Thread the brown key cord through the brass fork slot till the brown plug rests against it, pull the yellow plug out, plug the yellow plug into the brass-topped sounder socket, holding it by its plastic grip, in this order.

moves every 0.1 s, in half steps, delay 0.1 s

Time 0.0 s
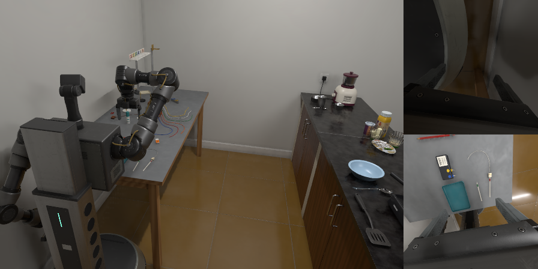C528 R405673603500600500598500483110e464606581 L294860549500600510408497538110e274748495

hold
B495500503
B483500512
B466499523
B453499532
R496496493 B445498536
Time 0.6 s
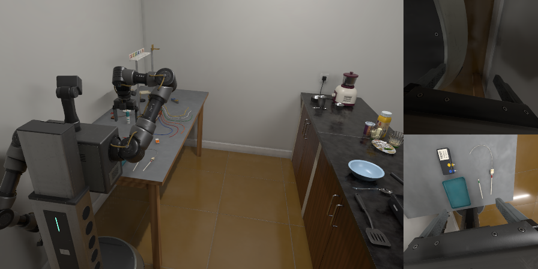C528 R399674594500600500599500488110e458606575 L290860533500600509406497533110e274748478

B446498536
L500500500 B452498533
B466499522
B482500511
R502502506
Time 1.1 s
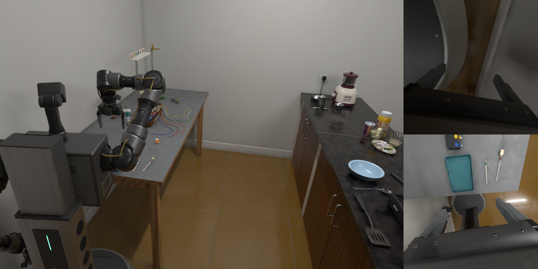C528 R388673576500600501600500498110e450606564 L287860506499599510403497524110e275748449

hold
hold
hold
hold
R500496500 L500496500
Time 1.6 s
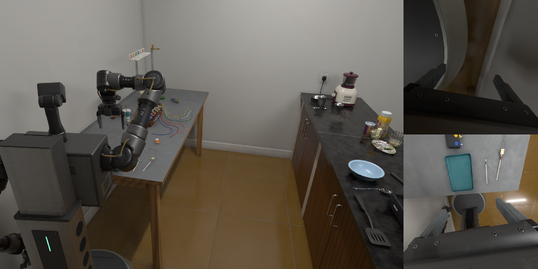C528 R389673577500600500600500498110e450606564 L287860506499600510403497524110e275748449

R501490502e500490500 L500490500e500490500
R500480500e500480500 L500480500e500480500
R500470500e500470503 L500470500e501470502
R500464500e500462500 L500462500e501462502
R500454500e500454500 L500454500e500456500
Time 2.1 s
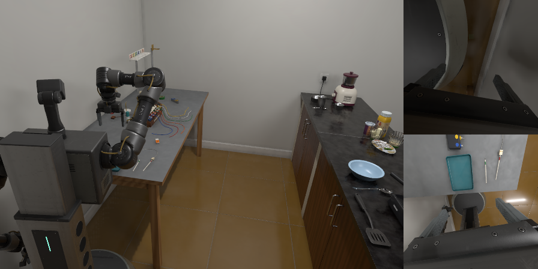C528 R389667577500600500600500498110e450600564 L287854506499600510403497524110e275742449

R500448500e499450496 L500448500e497452497
R500444500e499450496 L500444500e498450494
R500450500e499454498 L500450500e500454497
R500456500e500456500 L500456500e500456500
R500458500e500456500 L501458502e500458503
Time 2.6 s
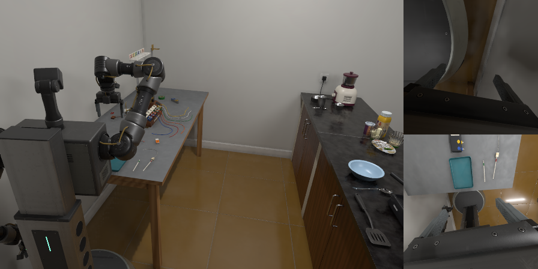C528 R389655577500600500600500498110e449588563 L287841506499600510403497524110e275730448

R500456500e500456500 L500456500e500456500
R500456500e500456500 L500458500e500456500
R500456500e500456500 L500456500e500456500
R500458500e500456500 L500456500e500456500
R500456500e500456500 L500454500e499454498
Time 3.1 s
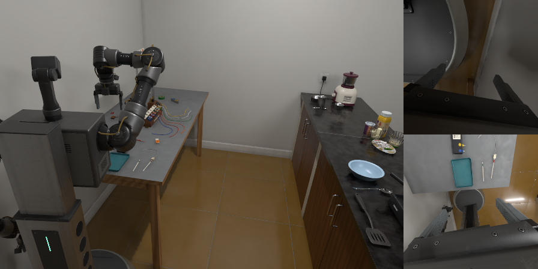C528 R389644577500600500600500498110e449577563 L287830506499600510403497524110e275719448

R500456500e500456500 L500456500e500456500
R500456500e500456500 L500458500e501456502
R500456500e500456500 L500456500e500456500
R500456500e500456500 L500456500e500456500
R500454500e500456500 L500454500e499454498
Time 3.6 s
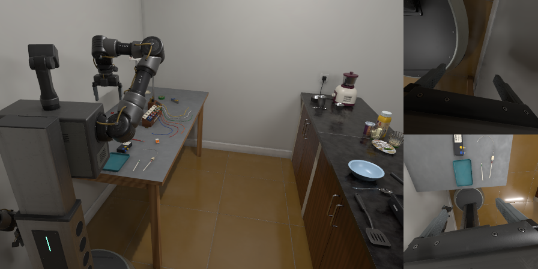C528 R389632577500600500600500498110e449566563 L287819506499600510403497524110e275708448

R500456500e500456503 L500458500e501456502
R500456500e500456503 L500456500e501456502
R500456500e500456500 L500456500e500456500
R500456500e500456500 L500454500e499456498
R500458500e500458500 L500458500e500458500
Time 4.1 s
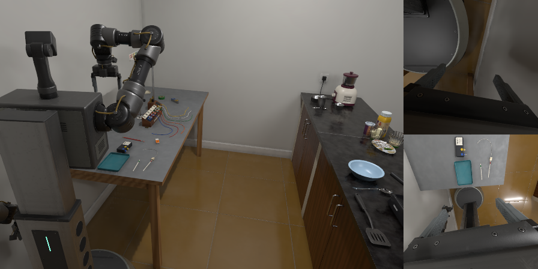C528 R389621577500600500600500498110e449555563 L287808506499600510403497524110e275697448

R500456500e500456500 L500458500e500456500
R500456500e500456500 L500458500e500456500
R500456500e500456500 L500456500e500456500
R500456500e500456500 L500456500e500456500
R500458500e500456500 L500456500e500456500
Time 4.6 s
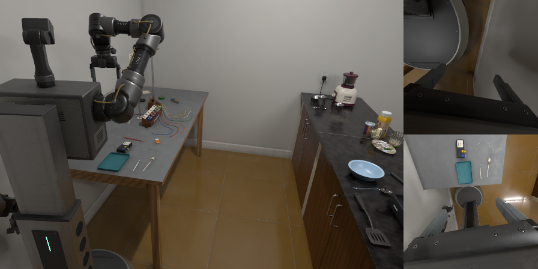C528 R389610577500600500600500498110e449544563 L287797506499600510403497524110e275686449

R500462500e500458503 L500460500e501458502
R502470499e502464506 L500470500e502462506
R502480499e502476506 L500480500e502474506
R500488500 Le501486502
L500496500
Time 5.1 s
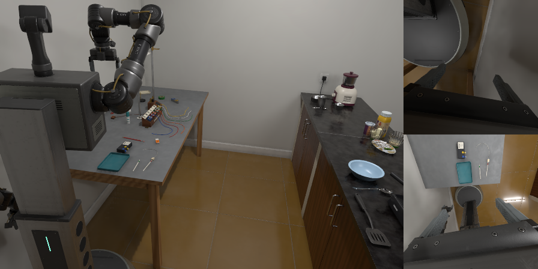C528 R389604577500600500600500498110e450536564 L287790506499600510403497524110e275678450

hold
hold
hold
L504496505502500499500
L511486525506500498500
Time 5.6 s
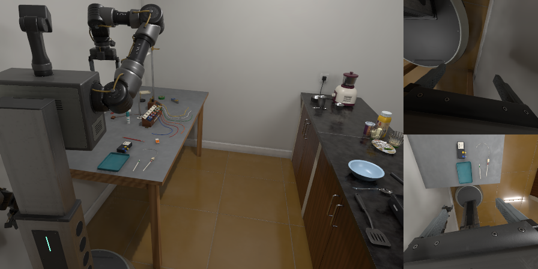C528 R389603577500600500600500498110e450536564 L287790506499600510403497524110e275678450

L524468558515500495500
L538442596523498493500
L548416625533498490500e523504502
L552386648541496489500e528506502
L551360657545496488500e528508502
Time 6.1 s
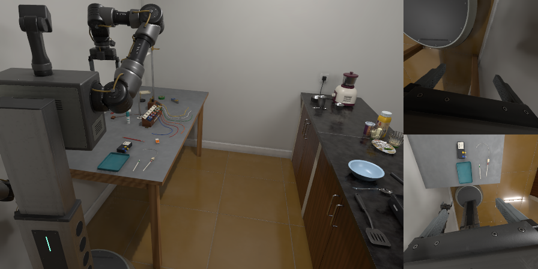C528 R388603577500600500600500498110e450536564 L296773531506595531402499522110e279679450

L547338655548496488500e530508504
L536324643550496488500e530506504
L527320622549494489500e528504502
L517330596545494490500e525504502
L509352572539494493500
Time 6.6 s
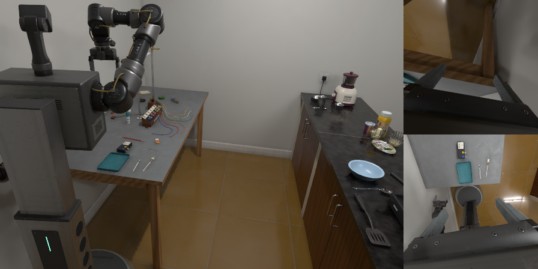C528 R389603577500600500600500498110e450536564 L305731563512574566402500517110e286680451

L504388547529496496500
L501426528519498497500
L499466511
L498490504504500499500
hold
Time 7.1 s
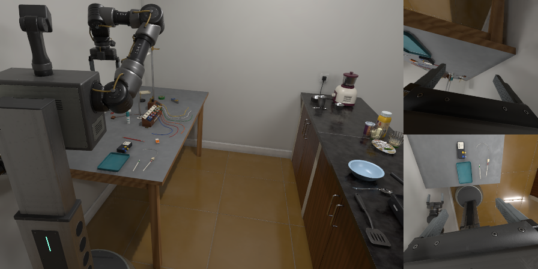C528 R389603577500600500600500498110e450536564 L306715570513564576401501516110e288681451

hold
hold
B500500499
B500500495
B500500488
B500500481
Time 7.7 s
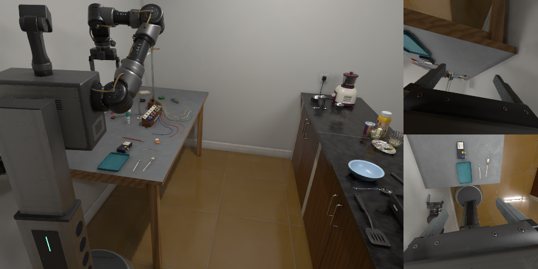C528 R390603577500600500600500496110e451536563 L307715571514563576401501517110e287681452

B500500474
L503500500 B500500467
R502500499 B500500460
R502500499 B500500453
B500500448
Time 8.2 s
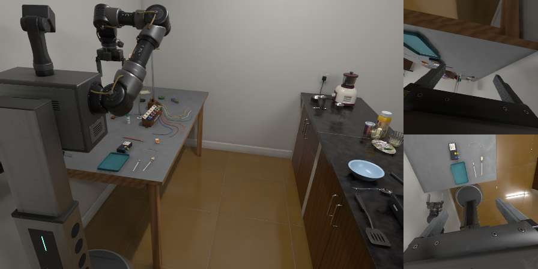C528 R401603572500600500599500484110e460536551 L318715577523563574404500529110e284681461

B500500443
R502500499 B500500438
B500500431
B500500428
L503498500 B500500424
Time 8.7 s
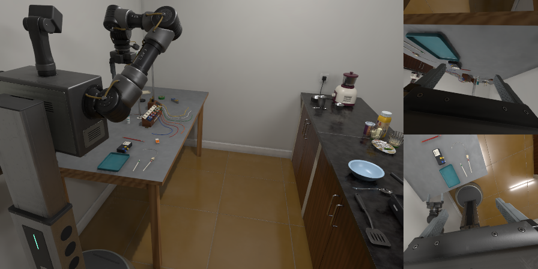C528 R419603560500600500593500462110e472536526 L340715583539563567413500550110e280681478

B500500419
B500500417
B501500414
B501500412
B500500410
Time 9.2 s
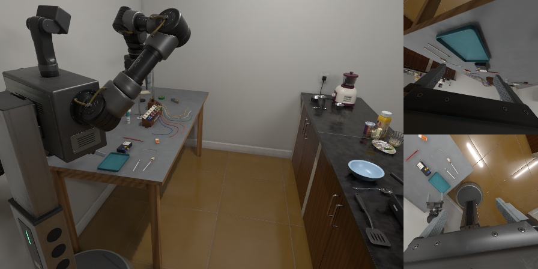C528 R439603538500600500577500437110e479536491 L369715584557563553432500573110e282681501

R502500499 B500500409
B500500409
B500500411
B500500410
B500500411
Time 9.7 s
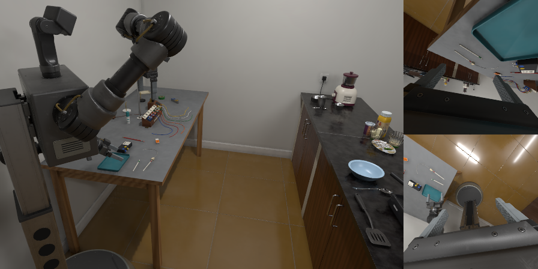C528 R451603510500600500554500416110e475536452 L400715575570563532458500591110e291681524

B500500413
B500500418
B501500420
B501500424
R500500503 B500500428
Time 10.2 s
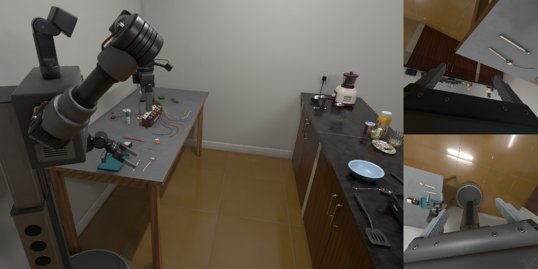C528 R455603482500600500527500404110e460536419 L425715559577563510487500599110e306681542

B500500433
B500500438
L498500501 B500500442
B500500449
L498500501 B500500454
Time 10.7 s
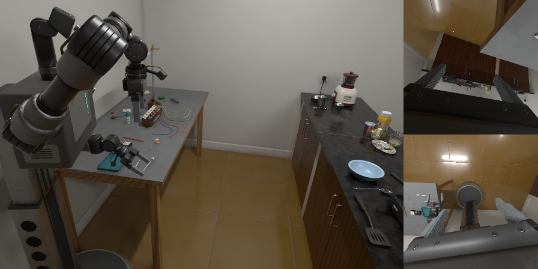C528 R452603461500600500505500400110e443536399 L439715543577563493508500600110e319681552

B500500461
B500500468
L498500501 B500500474
R500500503 B500500481
B500500488
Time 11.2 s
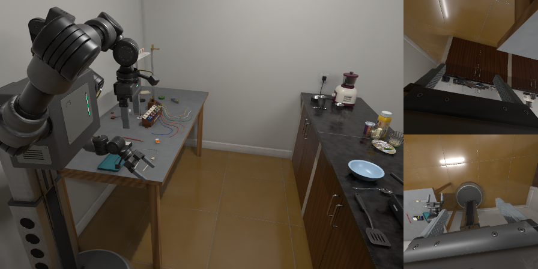C528 R448603451500600500494500400110e433536390 L445715534576563485519500598110e326681556

hold
hold
hold
hold
L501498502500500500494
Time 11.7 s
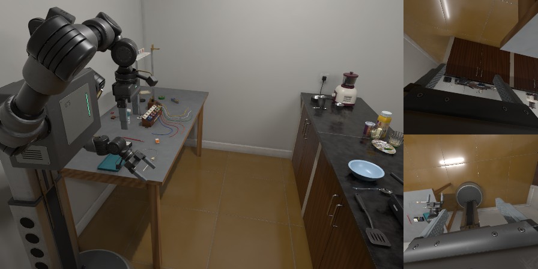C528 R448603450500600500493500400110e433536390 L445715533576563484520500598110e327681557

L513490509500498500500
L531480521501496502486
L550468531500496503500
L562460539501494504489
L568456545501494504500
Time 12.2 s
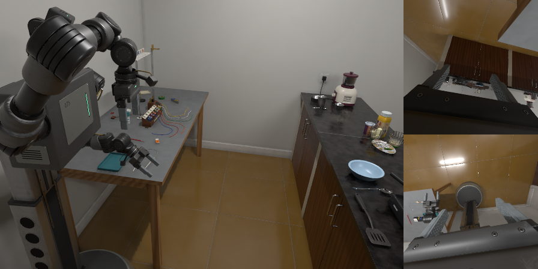C528 R448603450500600500493500400110e433536390 L454709539575565487517500599082e338686565

L568456542500494503490
L564458540500496503500
L560460536500496503489e659446693
L553464531501496504500e670412694
L544474523e668388667
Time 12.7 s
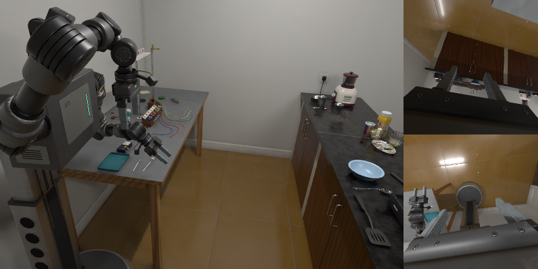C528 R448603451500600500493500400110e433536390 L470698548574566490512500599061e373680604

L534480521500498503500e660368636
L528482520500498503489e655358606
L531480524500498503500e646358572
L532484528500496506500e625384540
L533482529e595408515
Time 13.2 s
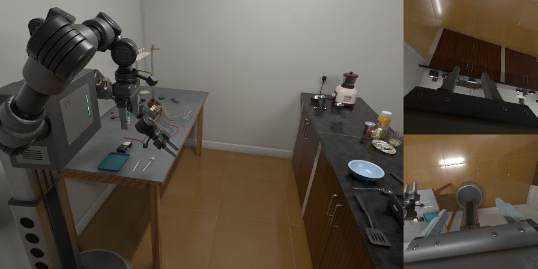C528 R448603450500600500493500400110e433536390 L479692554574567493509500600050e409649626

L534482527500498506496
L532482525501498504500
L528482520501496504500
L518488511500498503500
hold
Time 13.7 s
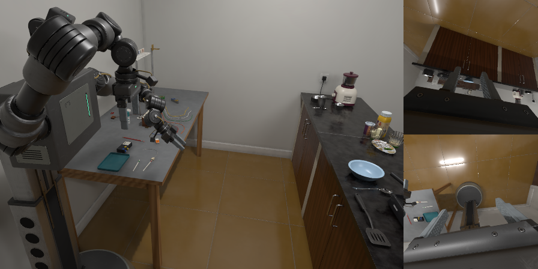C528 R448603451500600500493500400110e433536390 L486687560572569495506500600046e421638626

hold
hold
L500500500 B501500499
B507500498
B518500495
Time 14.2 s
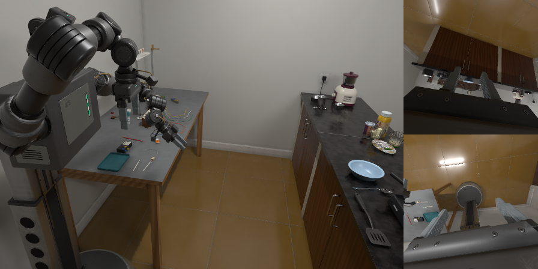C528 R448603450500600500493500400110e433536390 L487687560572569495507500600046e422638626

B532500491
B544499487
B555499484
B563499483
B566499484
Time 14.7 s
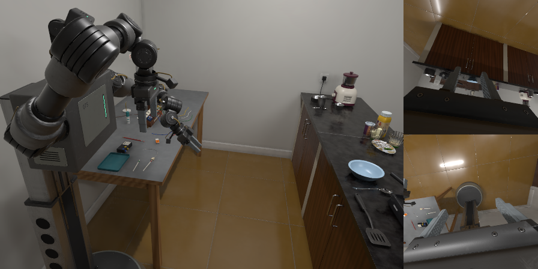C528 R470603444500600500489500401110e452536385 L514687552571570492511500599046e451638622

B568499482
B564499483
B559499484
B551499486
B539499490
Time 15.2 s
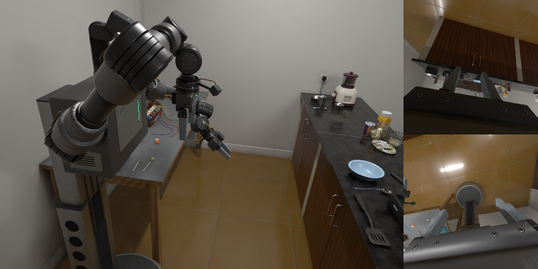C528 R500604435500600500483500401110e477536376 L549688539571570488517500599046e490638613

B527500493
L491496502 B513500498
B505500501
B503500504
B507500508
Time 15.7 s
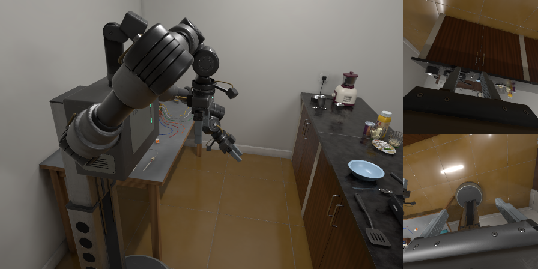C528 R506603433500600500482500402110e484536374 L556687537571569487518500598046e499638611

B511500513
B515500516
B519500520
B522500524
B526500529
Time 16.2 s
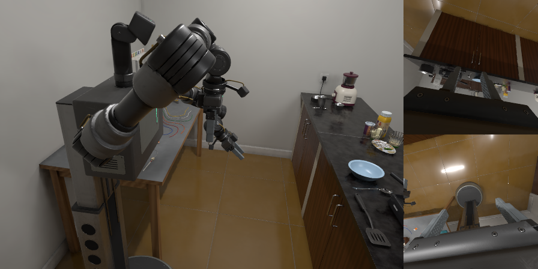C528 R517603436500600500488500401110e498536377 L561687544571570491512500599046e499638614

L498500501 B529501532
B532501536
B535501538
R503500503 L501500502 B539501541
B542502545
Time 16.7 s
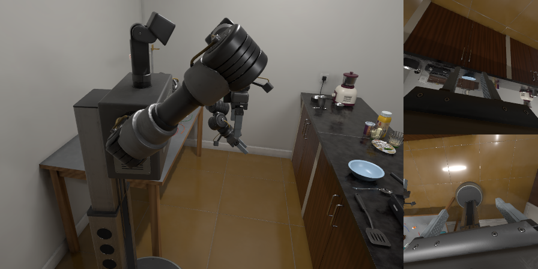C528 R538603447500600500501500400110e527536386 L568687559572569500499500600046e497638621

B545502550
B548502551
B550502553
B553503558
L498500501 B557503562
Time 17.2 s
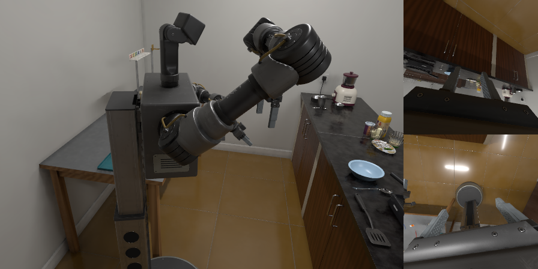C528 R566603468500600500520500402110e567536405 L574687583571569514480500598046e493638631

B559504563
B562504565
B564504568
B567504569
B568505573
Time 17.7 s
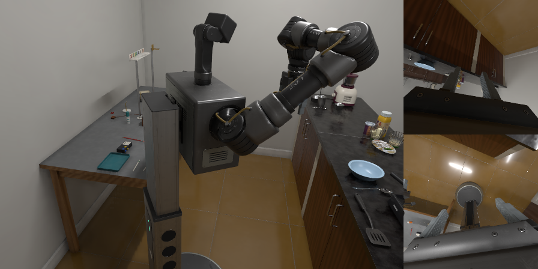C528 R596603500500600500542500409110e612536440 L577687615565569530458500591046e487638642

L498500501 B570505575
B572505576
B573506577
B574506580
B577506582
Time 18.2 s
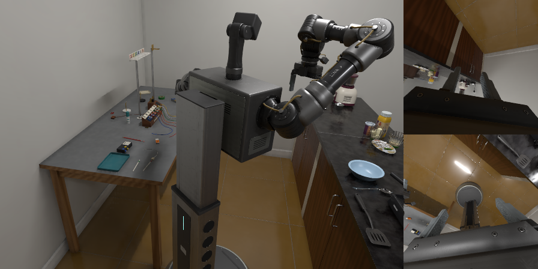C528 R620603547500600500566500425110e652536493 L569687651554570547434500575046e475638652

B577506580
B578507583
R497500503 B579507584
B581507584
B580507583
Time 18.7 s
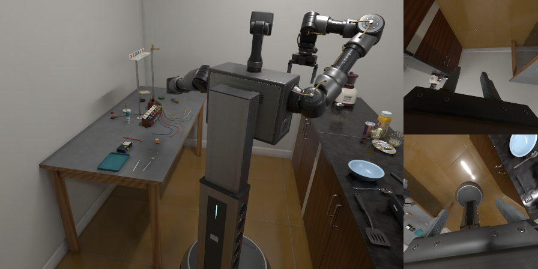C528 R630603602500600500585500448110e677536561 L551687687538569561415500552046e461638659

B580507585
B580507585
B582507585
B581507584
B581507586
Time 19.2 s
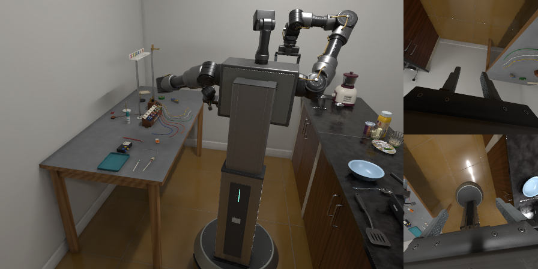C528 R623603660500600500597500477110e680536635 L522687716517569570403500523046e444638662

B579507584
B580507584
B578507581
B579507582
B576506578
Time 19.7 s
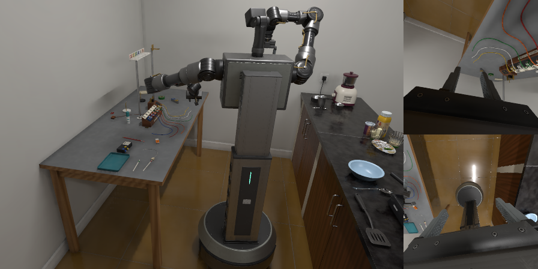C528 R599603712500600500600500508110e660536705 L485687734494570572400500492046e428638659

B575506576
B574506576
B573505574
B573505573
B570505571
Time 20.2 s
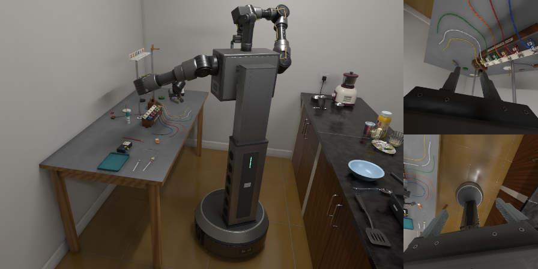C528 R563603751500600500594500535110e624536763 L448687740474569567407500464046e414638653

B566504569
B566504567
B563504564
R502498496 B561504564
B558503559
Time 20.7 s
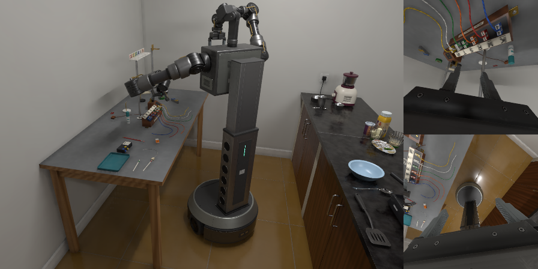C528 R523603777500600500582500558110e580536803 L414687737459570559418500442046e404638643

B557503557
B554503554
B551502553
L502500499 B548502548
B544502546
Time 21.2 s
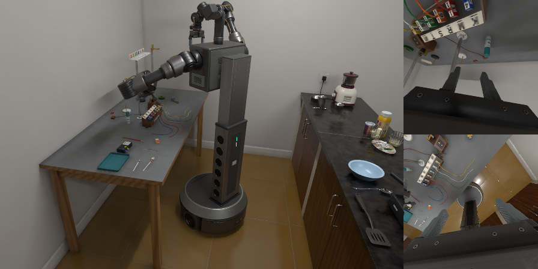C528 R487603790500600500569500573110e538536826 L389688729448570549432500427046e397638635

B542502544
L502498499 B539501540
B536501535
R503500500 B533501533
B529501530
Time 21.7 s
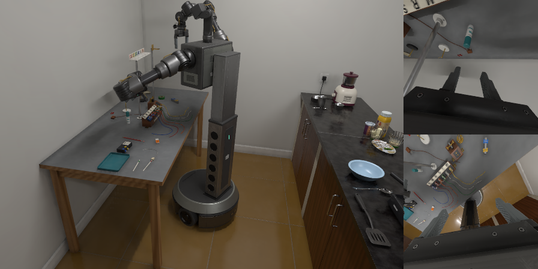C528 R460603794500600500557500582110e504536838 L371688719441570541443500418046e394638628

B525501525
L503498500 B523500523
B519500519
B515500516
R504500502 L501498502 B511500514
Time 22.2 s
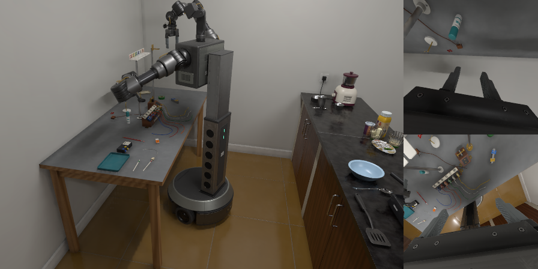C528 R445604795500600500550500586110e486536842 L362688714438570536450500414046e392638625

B508500510
R504498499 L503498500 B505500507
hold
hold
hold
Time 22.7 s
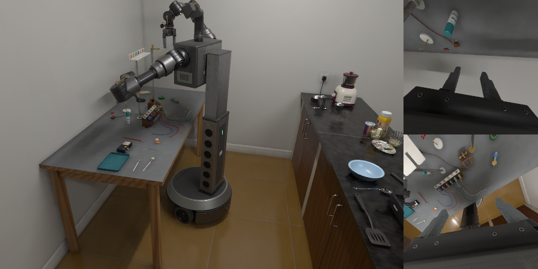C528 R442603795500600500549500587110e482536843 L361687713437570535451500413046e391638624

L484508506500496497500 B500500500
L465518514498490494500
L447530530496484490500
L440538541495482485500
L442546553494480484500
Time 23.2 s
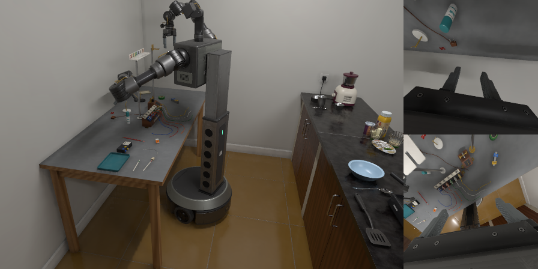C528 R442603795500600500549500587110e482536843 L351693718439574528460502409046e386641635

L449546554494478487500
L457548561494478487500
L461550562495478485500
L467552568495478485500
L471554567495478485500
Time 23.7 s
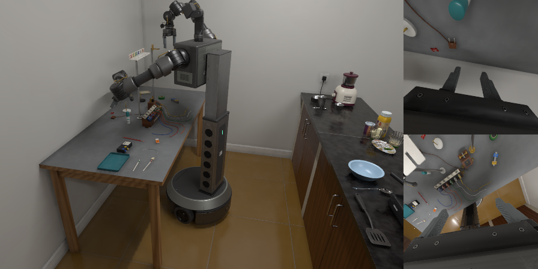C528 R442603795500600500549500587110e482536843 L340705733445583514478501403046e380648661

L475556569495482488500
L478558566496486490500
L481562564498490494500e506510577
L483562560e507508563
L487554546
